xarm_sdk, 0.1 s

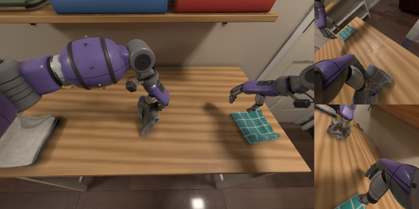R 486 -342 902, 1 1 -100, 70 71 2, 54, tips 15 12 124, 21 82 125, 4 82 125, -12 82 121. L 454 23 910, 3 37 -93, 7 93 37, 0, tips 14 -41 123, 16 -56 126, 3 -53 124, -12 -49 122. Base. Head 0 52. Camera 159 0 1316, 62 0 -78, 0 -100 0
right.set_servo_cartesian([486.5, -341.8, 902.4, 179.1, 0.1, 135.5])
right.set_gripper_position(479)
right.move_thumb(14.7, 12.5, 124.0)
right.move_index(20.9, 81.6, 125.4)
right.move_middle(3.7, 81.6, 125.4)
right.move_ring(-12.2, 81.8, 121.4)
left.set_servo_cartesian([453.7, 23.3, 910.5, 158.1, 0.3, 175.5])
left.set_gripper_position(0)
left.move_thumb(14.4, -40.7, 122.8)
left.move_index(16.4, -55.9, 125.5)
left.move_middle(3.3, -53.1, 124.2)
left.move_ring(-12.3, -49.0, 121.9)
base.move(0.0, 0.0, 0.0)
head.move(0.1, 51.5)

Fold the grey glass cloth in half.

right.set_servo_cartesian([486.6, -341.8, 902.6, 179.1, 0.1, 135.5])
right.set_gripper_position(478)
right.move_thumb(14.6, 11.7, 124.0)
right.move_index(20.8, 82.2, 125.3)
right.move_middle(3.7, 81.2, 124.7)
right.move_ring(-12.0, 81.1, 122.0)
left.set_servo_cartesian([453.7, 16.9, 908.7, 155.7, 0.1, 175.4])
left.move_thumb(18.4, -64.7, 111.8)
left.move_index(19.3, -37.1, 117.7)
left.move_middle(4.1, -46.8, 121.1)
left.move_ring(-12.3, -48.9, 121.9)
base.move(0.0, -0.2, 0.0)
